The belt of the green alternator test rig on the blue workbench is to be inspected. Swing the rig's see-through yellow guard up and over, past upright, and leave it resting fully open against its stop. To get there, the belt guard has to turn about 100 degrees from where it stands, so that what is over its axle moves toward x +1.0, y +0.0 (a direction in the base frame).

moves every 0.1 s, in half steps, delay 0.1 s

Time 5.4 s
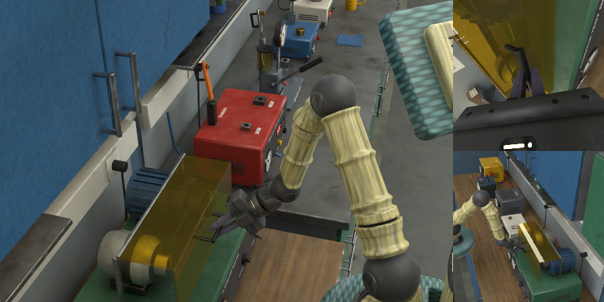C534 R484765546420560499559578481012e553656528

R503422500501498498500
R496416502501498498500
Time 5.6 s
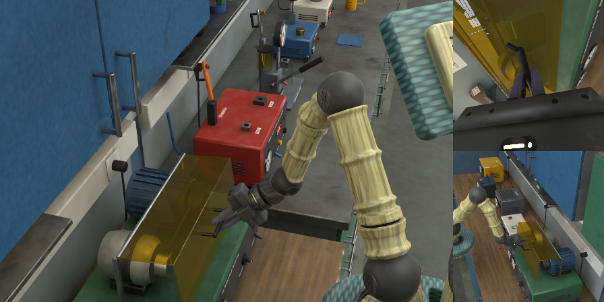C534 R486759546421561499560577480012e556652524

R488410503501498498500
R480412508502498497500
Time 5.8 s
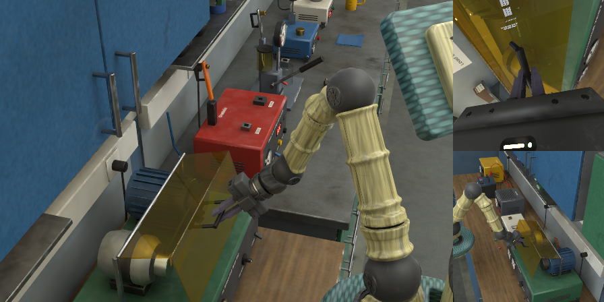C534 R486750546422562498561576480012e560647517

R470414510502498497500
R461416513501498498500
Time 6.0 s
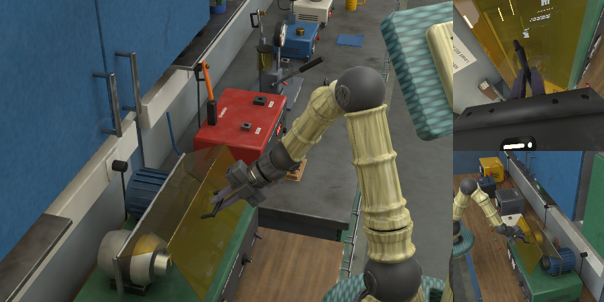C534 R485741546423564498563575480012e562643510

R454422516501498498500
R447428518501498498500
